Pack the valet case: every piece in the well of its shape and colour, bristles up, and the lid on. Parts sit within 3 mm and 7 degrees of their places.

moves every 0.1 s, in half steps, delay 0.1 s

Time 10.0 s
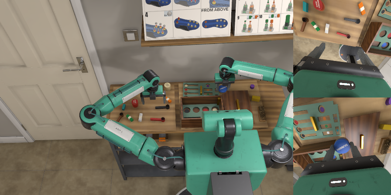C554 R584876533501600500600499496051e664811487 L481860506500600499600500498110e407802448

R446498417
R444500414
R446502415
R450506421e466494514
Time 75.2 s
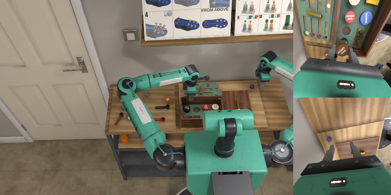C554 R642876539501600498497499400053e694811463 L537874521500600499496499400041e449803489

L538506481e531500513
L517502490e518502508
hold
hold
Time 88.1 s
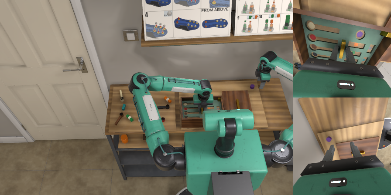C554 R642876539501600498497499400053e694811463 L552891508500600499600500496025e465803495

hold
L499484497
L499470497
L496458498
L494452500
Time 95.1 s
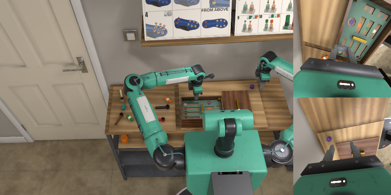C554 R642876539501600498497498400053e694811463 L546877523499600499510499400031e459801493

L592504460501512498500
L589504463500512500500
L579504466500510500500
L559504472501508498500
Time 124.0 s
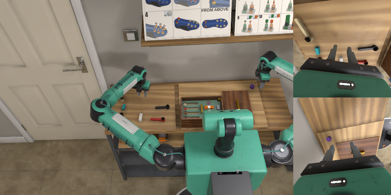C554 R642876539501600499497499400053e694811463 L459890543500600499596500474034e416810464

L403516536502464501500
L403516536502464501500
L408516534502466501500e510516517
L416514530502468501500e514510519
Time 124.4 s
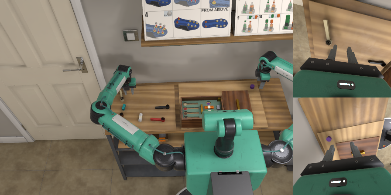C554 R642876539501600499497499400053e694811463 L437894552501600499600499501034e415814463

L439510522501476503500
L460506514501484503500
L480500507
hold
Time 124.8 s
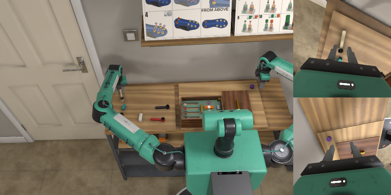C554 R642876539501600498497498400053e694811463 L424897556500600499598500518034e417816466

L501496498500500500500
hold
hold
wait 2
L503498497
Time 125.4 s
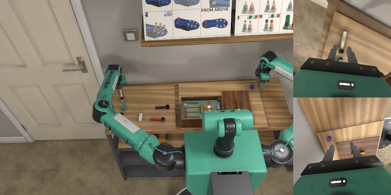C554 R642876539501600498497498400053e694811463 L424897557500600499598500518034e417817466

L505498498
L503496497
hold
hold
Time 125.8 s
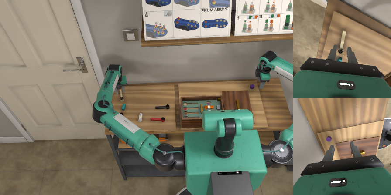C554 R642876539501600498497498400053e694811463 L425897556500600499598500518034e417816466

L501498498
L501502498
L501512498
L501524498
L501538498
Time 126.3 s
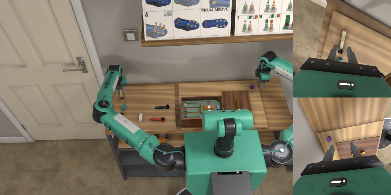C554 R642876539501600498497499400053e694811463 L425898556500600499598500518034e417817466

L501538498
L503526499
L503512497
L502502496
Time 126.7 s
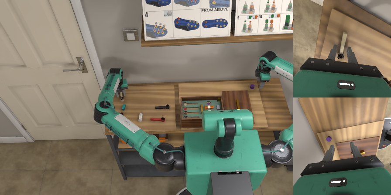C554 R642876539501600498497498400053e694811463 L425906556500600499598500518034e418821468

hold
L501498498500500500466
hold
hold
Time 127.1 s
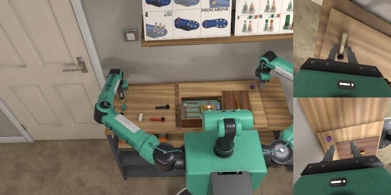C554 R642876539501600498497499400053e694811463 L425906556500600499598500518028e418821468

hold
hold
hold
L501476498
L503456497500502500500
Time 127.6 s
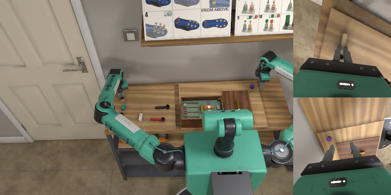C554 R642876539501600498497498400053e694811463 L425906556500600499598500518011e418821468

L516452492500508500500e500476500
L531460487500516500500
L553468481500524500500
L575474475500534500500
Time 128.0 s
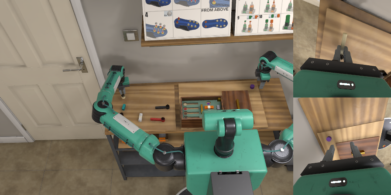C554 R642876539501600499497499400053e694811463 L430897555500600499600500509011e416816466

L588474471500540500500e502486501
L593476469498542499500e508480506
L595476470500544500500
L595474470500544500500
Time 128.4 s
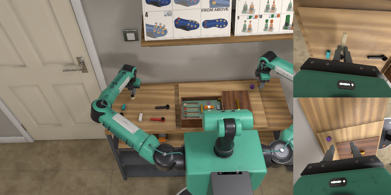C554 R642876539501600498497498400053e694811463 L449892549499600499598500478011e416812464

L594474467498544499500
L593474469499544497500e518484518
L595476470500544500500
L595476468500544500500
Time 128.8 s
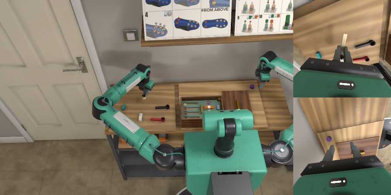C554 R642876539501600498497498400053e694811463 L470886542500600499585500447011e418809466

L594476467498544499500
L593474469498542499500e536484532
L593476469500542500500e540482534
L595476470501544498500e542486535
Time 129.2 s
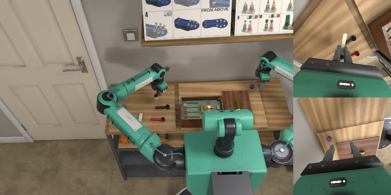C554 R642876539501600498497498400053e694811463 L491881536499600499562500422011e424806472

L595478470501544498500e546488536
L593484469500544500500e549492538
L594490467500544500500e557496541
L594496467500544500500e558496539
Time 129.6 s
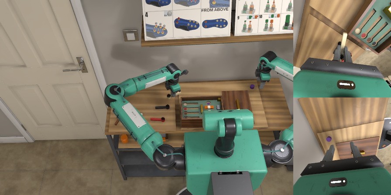C554 R642876539501600498497499400053e694811463 L512877529499600499532500405011e433803479

L588500469500542500500e558498537
L580502474501536498500e555504534
L560506481501528498500e544504525
L536508487500518500500
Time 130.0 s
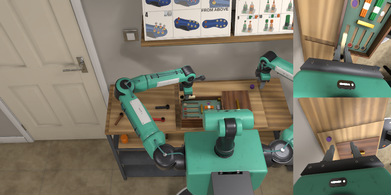C554 R642876539501600498497499400053e694811463 L532878523499600500502500400011e446802487

L516504492498508499500
hold
L499498497501500498500
hold
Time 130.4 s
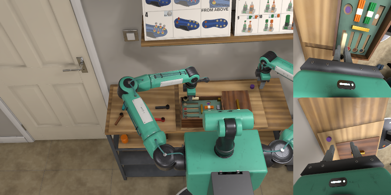C554 R642876539501600498497498400053e694811463 L535879522500600499496499400011e450802489

hold
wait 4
L496500498
L494500498
hold
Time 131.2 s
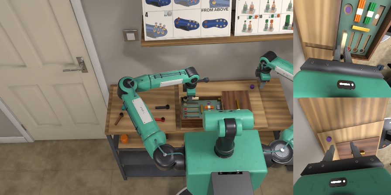C554 R642876539501600498497498400053e694811463 L535879522500600499496499400011e450802489

hold
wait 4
L498522499
L499544497499500502500
L496542498501500507500
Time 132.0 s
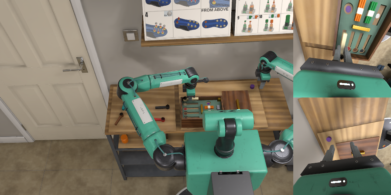C554 R642876539501600499497499400053e694811463 L535881522500600499496499400011e449804489

L496528498502500512500
L497518497
L499514497501500503500
L501510498
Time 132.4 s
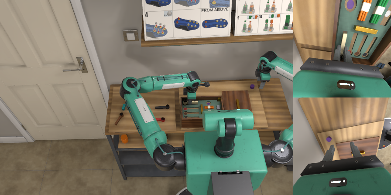C554 R642876539501600498497498400053e694811463 L534888522494600499496499400011e453806491

L503504497
L503502497500500496500
L501502498499500493500
L496504498499500491500
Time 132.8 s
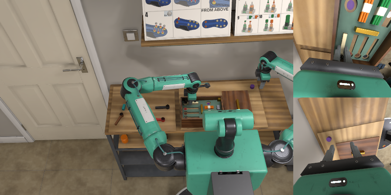C554 R642876539501600498497499400053e694811463 L535890522495600500496500400011e453808492

L496506498500500494500e493502497
L497502497500500496500e496500498
L499498497
hold
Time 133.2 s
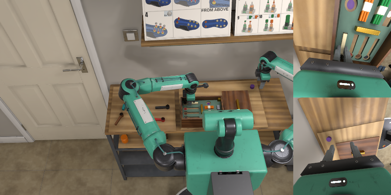C554 R642876539501600498497499400053e694811463 L535891522500600499496499400011e451808491

hold
L499498497502500501510
L499498497502500501506
L499498497500500500500
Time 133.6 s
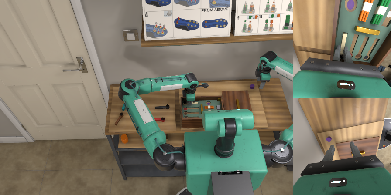C554 R642876539501600498497498400053e694811463 L535891522500600499496499400020e450808491

hold
hold
hold
L499486497
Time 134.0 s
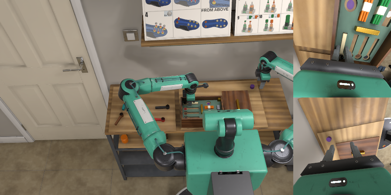C554 R642876539501600498497498400053e694811463 L535891522500600499496499400017e450808491

L499470497
L498458499
L496452498500498500500
L483456499500494500500
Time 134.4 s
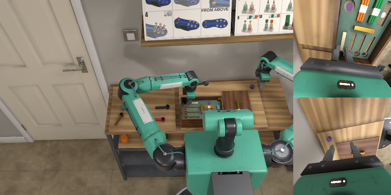C554 R642876539501600498497498400053e694811463 L535885522500600499496499400017e450806490

L462468502500488500521
L438482505500478500500e457490474
L419494508500468500500e445496466
L406504507500464500500e438508461
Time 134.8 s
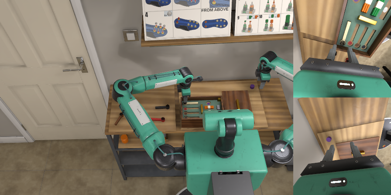C554 R642876539501600498497498400053e694811463 L525879523500600500509500400038e443803486

L399506508500462500500e434510455
L397512507500462500500e440514456
L399518508500462500500e443516455
L401522509500462500500e447516455
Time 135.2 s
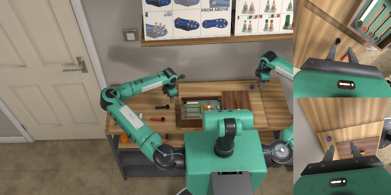C554 R642876539501600498497499400053e694811463 L502881525500600499538499408038e428804475

L401522509500462500500e455516458
L399520508500462500500
L402520507499464502500
L402520507499464502500
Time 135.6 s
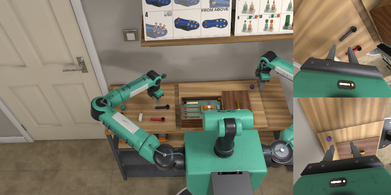C554 R642876539501600498497499400053e694811463 L480887528500600499563499423038e417808464

L401520509502462501500e470514462
L401520509502462501500e475512466
L401520509500462500500e478514469
L401520509500462500500e481514473
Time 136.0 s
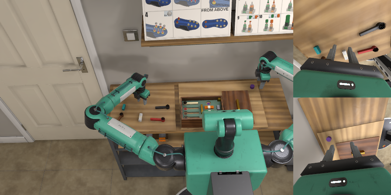C554 R642876539501600498497498400053e694811463 L458891530500600499583500444038e409812455

L404520508500464500500e484516476
L409518506499464502500e490510483
L415516506501468503500
L437510506502476501500
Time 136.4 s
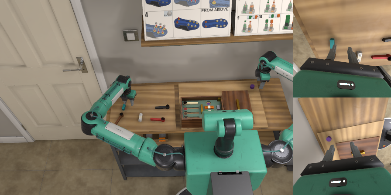C554 R642876539501600498497498400053e694811463 L437896532500600499595500470038e405815448

L458506502500484500500
L480502501
L496500498501498503500
hold
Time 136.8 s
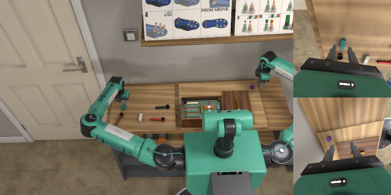C554 R642876539501600498497499400053e694811463 L429898533500600499598500479038e404816446

hold
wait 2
L503496499
L504496500
hold
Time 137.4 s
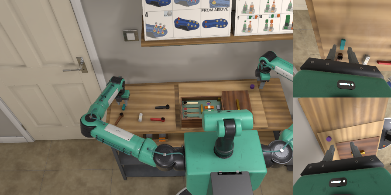C554 R642876539501600498497498400053e694811463 L429898533499600499598501479038e404816446

hold
hold
L502520496
L502542496
L502538496
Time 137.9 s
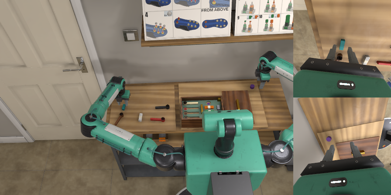C554 R642876539501600498497499400053e694811463 L429900533499600499598501479038e404817447

L501520498501498498500
L499506497
L499500497500500500500
L501498498
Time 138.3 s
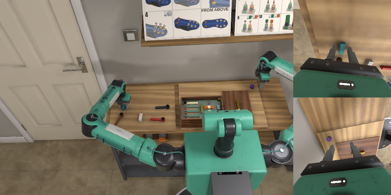C554 R642876539501600498497498400053e694811463 L429906533500600499598500480038e404819448

L503498499500500500469
hold
hold
hold
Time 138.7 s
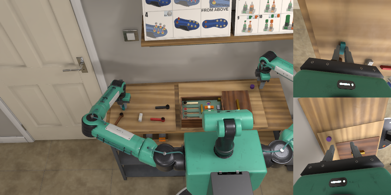C554 R642876539501600498497498400053e694811463 L429906533500600499598500480015e405819448

hold
hold
L501474498
L506452496e500480496
L521450491
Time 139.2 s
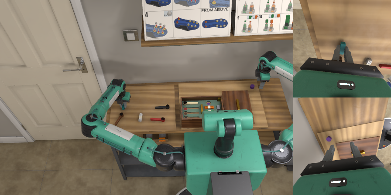C554 R642876539501600498497498400053e694811463 L429902533500600499598500480015e404818448

L539460488
L565468484500498500500
L587474478500496500500
L599474474
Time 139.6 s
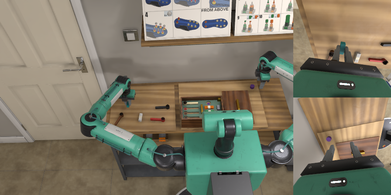C554 R642876539501600498497498400053e694812463 L441894530500600500598500481015e404815447

L602472473500498500500e515482526
L605472472500496500500e522478535
L603476471498496499500e525480539
L603476471e530484543
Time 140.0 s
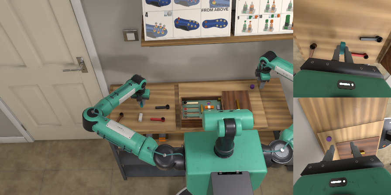C554 R642876539501600498497499400053e694811464 L466888524499600499599501484015e408810453

L602474473499498497500e534480544
L602472473501496498500
L602472473500496500500
L603474471
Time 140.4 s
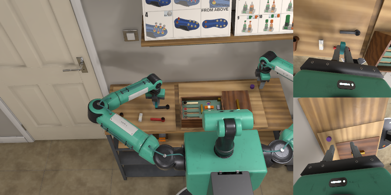C554 R642876539501600498497498400053e694811464 L486883519500600500599500486015e414807460

L602476473500498500500e555478555
L604476474501496498500e560470553
L602476473499496497500
L602484473
